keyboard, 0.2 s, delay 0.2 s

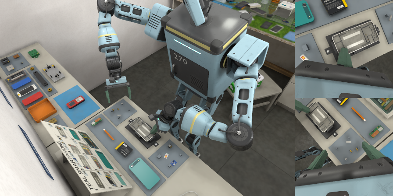R -196 883 780, 10 86 -49, -98 -1 -21, 110. L -8 946 593, -48 87 -7, -13 0 99, 0. Base. Camera 1845, -3 75 66, 100 4 0

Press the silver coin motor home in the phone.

L> r6
